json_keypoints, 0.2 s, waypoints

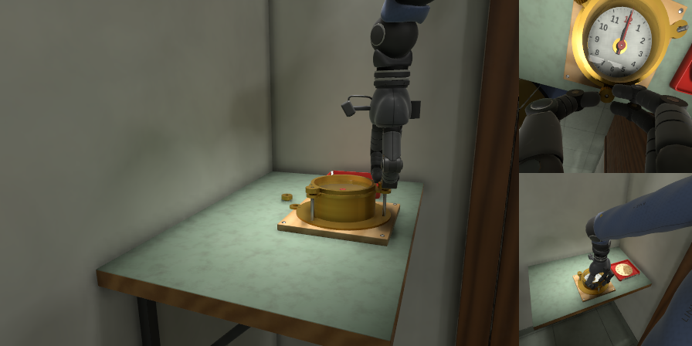R 625 -73 82, 0 0 -100, 85 -52 0, 16, tips 0 -19 159, 15 19 160, -15 18 160. Base. Camera 41 374 279, 92 -31 -23, -33 -94 -3
{"arm": {"points": [624.8, -73.2, 202.2, 609.7, -63.6, 82.2, 640.3, -82.3, 82.2], "thumb": [0.0, -19.5, 158.8], "index": [15.2, 19.2, 160.0], "middle": [-15.2, 18.5, 160.3]}, "base": [0.0, 0.0, 0.000]}

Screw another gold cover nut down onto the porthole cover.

{"arm": {"points": [624.4, -73.3, 201.7, 610.3, -64.1, 81.7, 639.0, -81.8, 81.7], "thumb": [0.0, -20.5, 158.8], "index": [15.2, 20.2, 160.0], "middle": [-15.2, 13.5, 160.3]}, "base": [0.0, -0.1, 0.000]}
